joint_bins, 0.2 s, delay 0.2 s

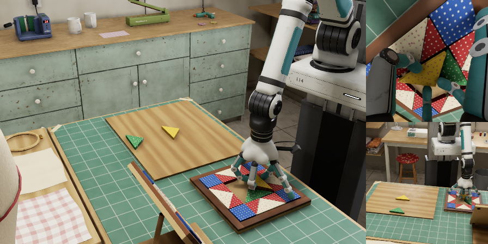R joints -6 37 118 0 25 19, 507 49 32, 0 0 -100, 97 -23 0, 38, tips 0 -27 132, 107 -35 135, 15 22 133, -16 22 132, -103 -34 137. Torso joints 767. Base. Camera 1314 585 727, -61 -64 -47, -73 69 1

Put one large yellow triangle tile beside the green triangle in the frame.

128 129 128 128 127 128 57 128 128 128 129 128 127 128 128 128 128 128 128 125 127 126 128 128 128 128
